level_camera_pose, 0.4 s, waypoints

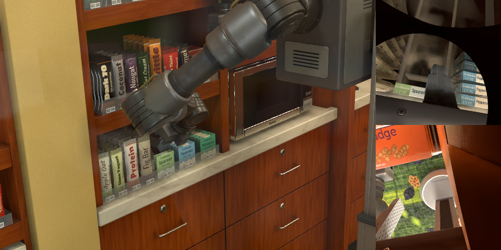R 100 429 1865, 0 100 0, 71 0 70, 110. L -108 698 1785, -47 73 49, 72 0 69, 0. Camera 1627, -1 33 94, 100 4 0
R525607716500600500571500570110 L473675696453573549572500569000

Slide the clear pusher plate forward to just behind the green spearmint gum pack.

L484659682472574561589498545000
